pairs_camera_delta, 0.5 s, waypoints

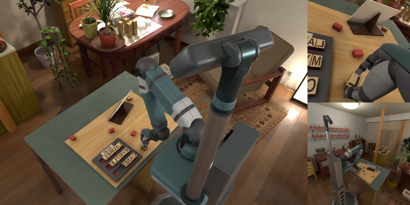R -61 238 1395, -24 76 61, -35 -65 67, 18, tips 16 24 125, 15 71 125, 7 44 68. Base. Camera 1247, 3 -69 -72

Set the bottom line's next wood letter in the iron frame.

position x=-95 y=+75 z=-73 rotation rx=-1.9 ry=-15.1 rz=-19.6 grip=-15 thumb thumb_x=+0 thumb_y=+4 thumb_z=-1 index index_x=+0 index_y=-3 index_z=-1 middle middle_x=+0 middle_y=+0 middle_z=+0 | base forward=+0 left=+0 turn_left=+0.0
